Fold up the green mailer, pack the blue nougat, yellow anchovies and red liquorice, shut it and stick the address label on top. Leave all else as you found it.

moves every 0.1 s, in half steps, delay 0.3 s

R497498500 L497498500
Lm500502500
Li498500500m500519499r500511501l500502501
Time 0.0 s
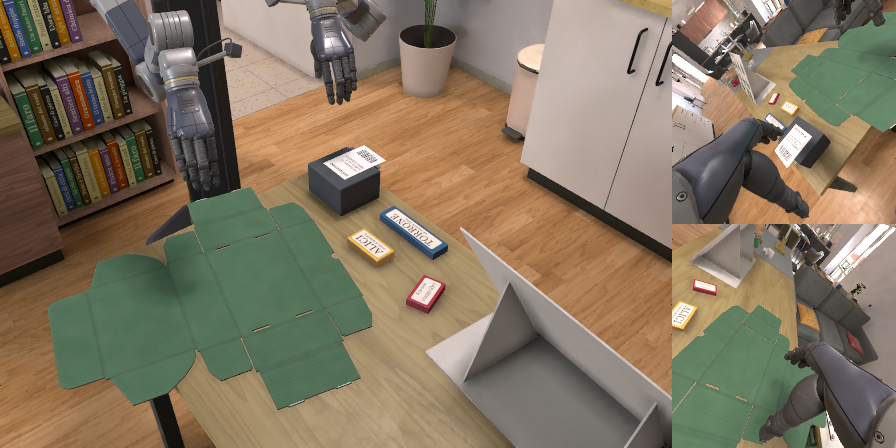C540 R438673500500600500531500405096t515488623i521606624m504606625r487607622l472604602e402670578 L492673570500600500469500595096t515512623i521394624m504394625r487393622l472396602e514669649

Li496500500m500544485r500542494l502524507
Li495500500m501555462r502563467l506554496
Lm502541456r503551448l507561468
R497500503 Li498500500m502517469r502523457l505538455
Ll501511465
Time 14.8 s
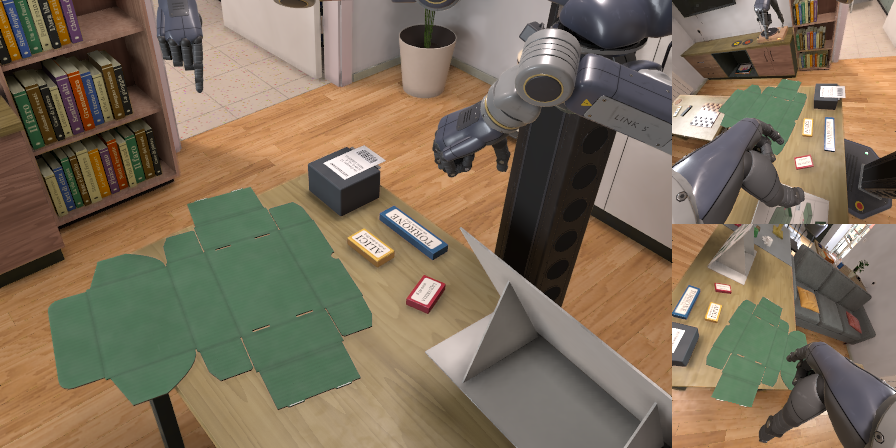C540 R432642532497599514519514403072t515488623i515606624m506544575r490540566l478539560e478624591 L546642451527593525593482466049t515497624i515410625m506456574r490460566l479461560e626612403

B527528465
B523524471
R505498504 B518519477
B512514484
B507508491
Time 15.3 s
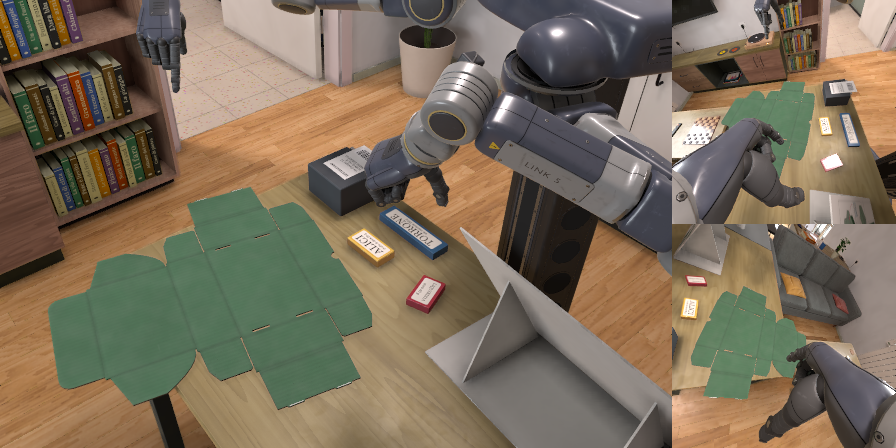C540 R424642533500599514503514401072t515488623i515606624m506544575r490540566l478539560e479624583 L523642434531593521586482452049t515497624i515410625m506456574r490460566l479461560e594612374

hold
hold
hold
hold
hold
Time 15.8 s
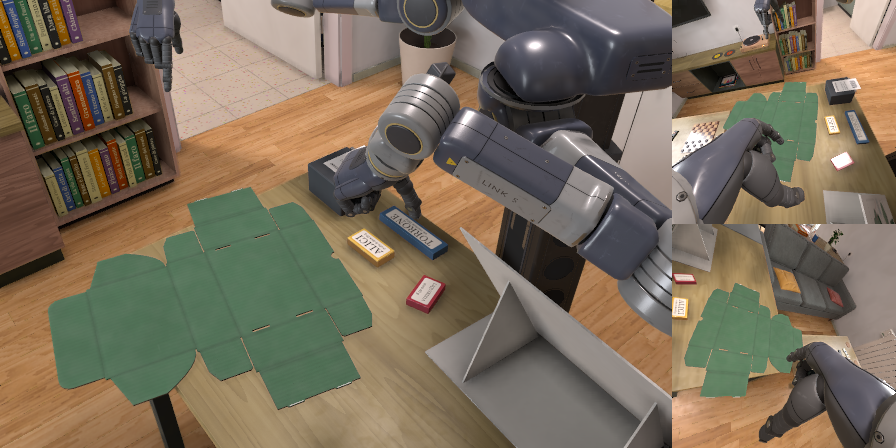C540 R422642533501599514498514401072t515488623i515606624m506544575r490540566l478539560e479625581 L515642429532593519583482447049t515497624i515410625m506456574r490460566l479461560e583612366

hold
hold
hold
R525538508t500502500i500499500 L468516520494510485500
R547580513t500510501i500491501 L431534536489522470500
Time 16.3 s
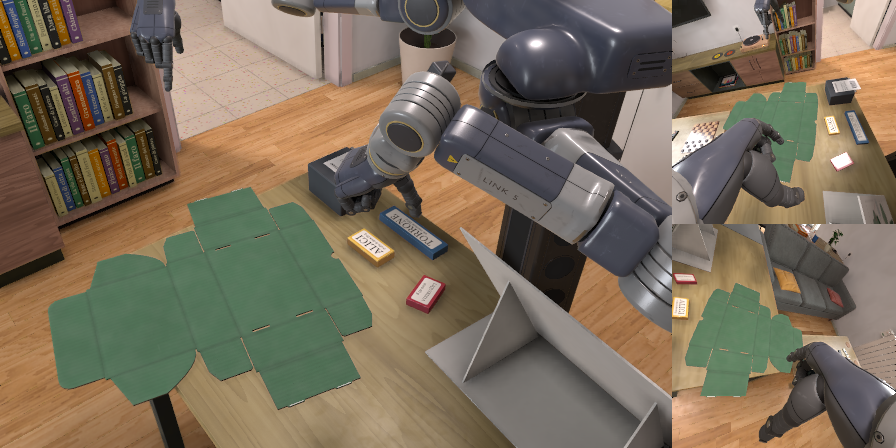C540 R422642534501599514498514401072t515488623i515606624m506544575r490540566l478539560e479624581 L515642430532593519583482447049t515497624i515410625m506456574r490460566l479461560e583612366

R548598517t500513501i500488501 L412550547485524467500
R548596517t500508501e554574529 L411558548484520472500e316472522
R555592515t500506500i500494500e558570527 L417562548485518477500e331488542
R558590514500498500500t500505501i500494501m500500499r500500499l501500499e560568518 L421564546485518477500e342506559
R555592515t500512501i500488501m500500497r500500497l501500498e562568510 L419564545486518476500e351522574
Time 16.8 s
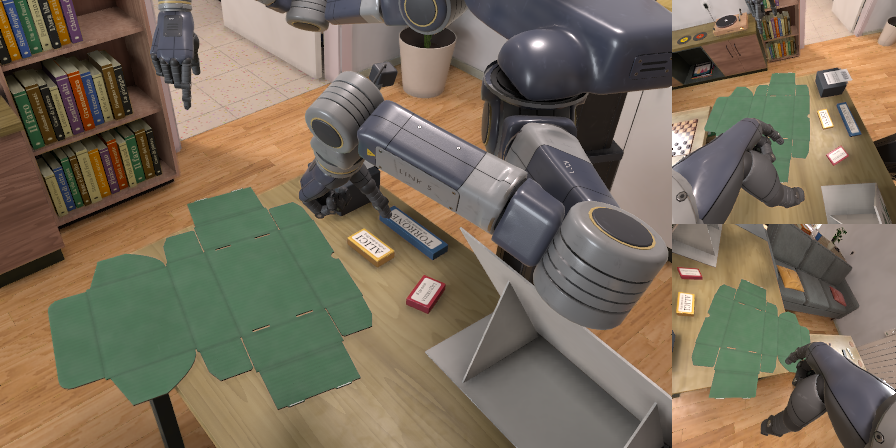C540 R429656536500599514498514401059t515497624i516597625m506544575r490540566l478539560e486637585 L504648436549587508571465439049t515497624i515410625m506456574r490460566l479461560e554605363

R554592513t500501500i500499500m500499500r501500500l501500500e566564505 L415564547486518476500e362530591
R552594512m500500501r500500501e568562502 L415566547486520476500e377536606
R553594515l500500501e571558496 L427566541488518480500e401540605
R553592515e572556492 L483564512498506496500e473536530
R554590513e574552486 L542560477511494515500e545532446
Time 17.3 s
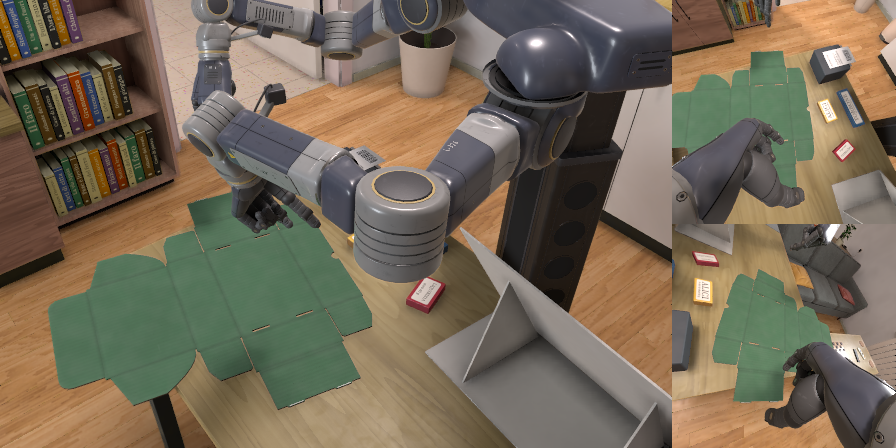C540 R443681540500599514499514401041t515508625i516585626m506544573r490540565l479539559e503656590 L481665447568572487549441435049t515497624i515410625m506456574r490460566l479461560e512607381

R558588509e573548480 L571556458518488522500e585532409
R553582508499498502500e567540478 L572556456519486524500e597536414
R531552507 L567558462518486522500e601538428
R509518505 L565558468516488521500
L565560468516488521500
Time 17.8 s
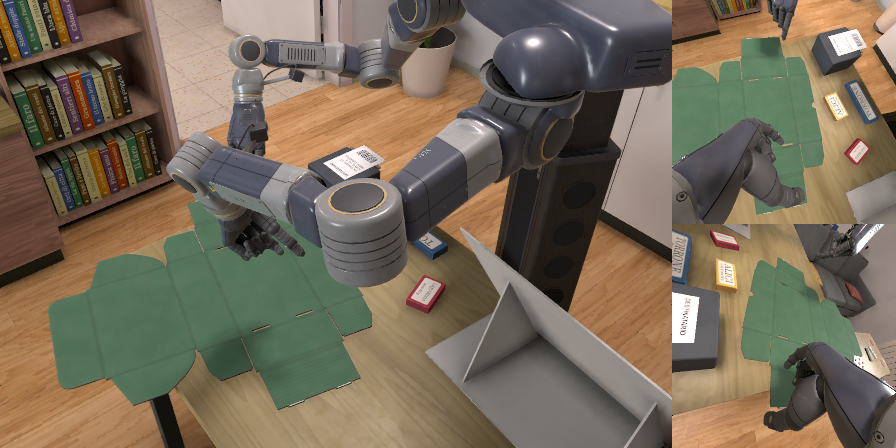C540 R457707544500599514498514401048t515503624i515590625m506544574r490540566l479539560e524671587 L480682448568571485546442433049t515497624i515410625m506456574r490460566l479461560e510616383

L566560467518488522500
L569560466518488522500e637546475
L568560465516488521500e638540490
L566562467516488521500e640540506
L561558470516488518500
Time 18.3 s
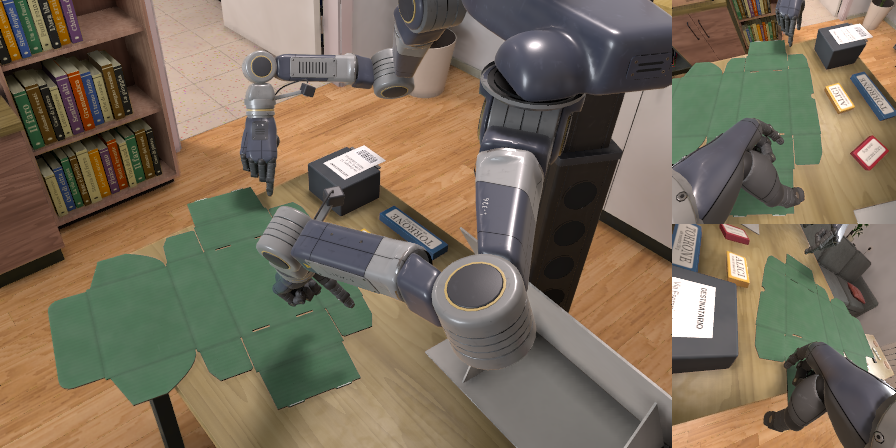C540 R461714545500599513499513401048t515503624i516590625m506544574r490540566l479539560e529674585 L497699439553585506564465432049t515497624i515410625m506456574r490460566l479461560e541628366

R500500500 L538534482508492512500
L514512493
L501500498500500500500
hold
hold
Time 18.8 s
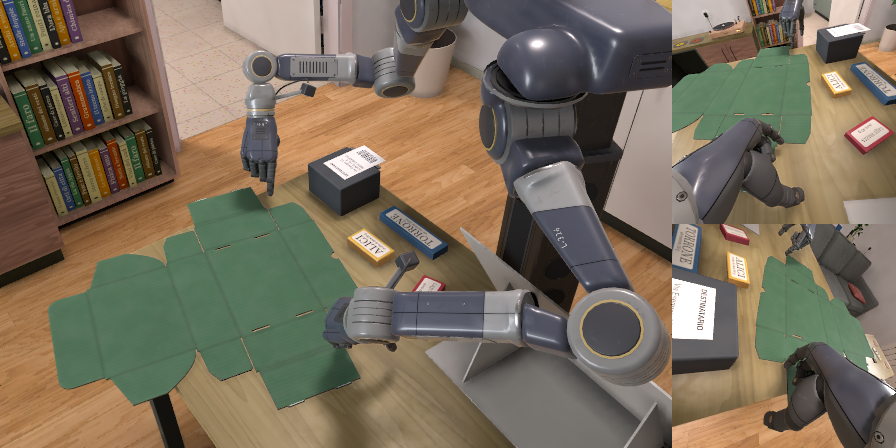C540 R461714544500599513499513401048t515503624i516590625m506544574r490540566l479539560e529674585 L512714432536591523575486436049t515497624i515410625m506456574r490460566l479461560e575638368

hold
hold
R503514500 L502514501
R501528498 L499526502
R501532496 L499532502
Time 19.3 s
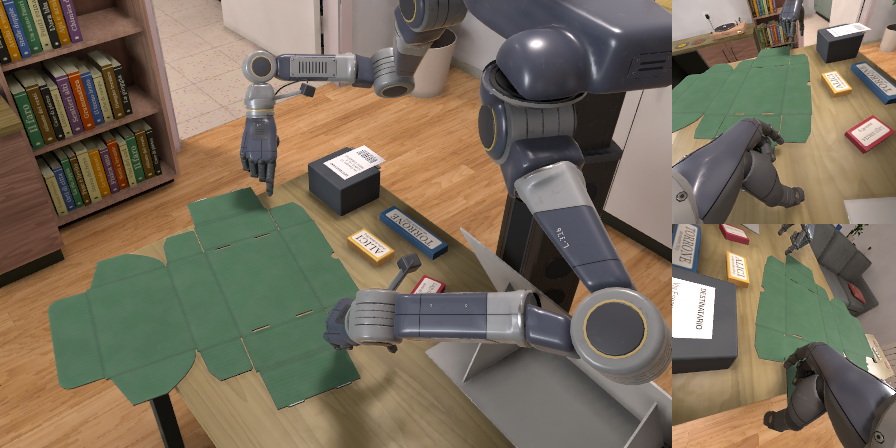C540 R461714544500599513499513401048t515503624i516590625m506544574r490540566l479539560e529674585 L512714432536591523575486436049t515497624i515410625m506456574r490460566l479461560e576638368

R501528496 L496530499
R500516497500506500500 L474518494500506500500
R500506497500512500500 L449504489500512500500
R500504497500516500500i499502500 L435502485500516500500e426510496
R498502499503516500500 L432502485500516500500i499497500
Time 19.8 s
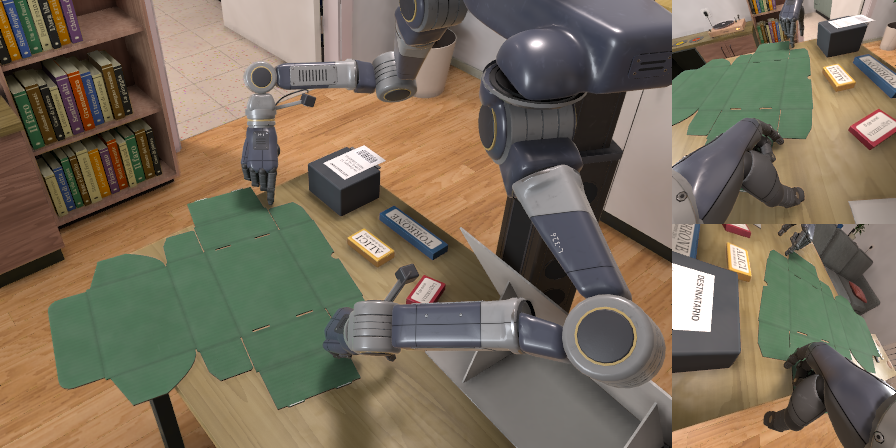C540 R461720544500599513499513401048t515503624i516590625m506544574r490540566l479539560e530675583 L511721432536590523575486436049t515497624i515410625m506456574r490460566l479461560e574642369

R498502499503516500500 L433502487497514500500
R498504499502516501500i499503500 L436502486497514500500i498496499
R500504500502516501500 L437502485497514500500i498495499
R502504501503516500500i498504500 L437502485497514500500e427500513
R501504498501518498500i498504500 L436502486499514502500i498494499e428496515
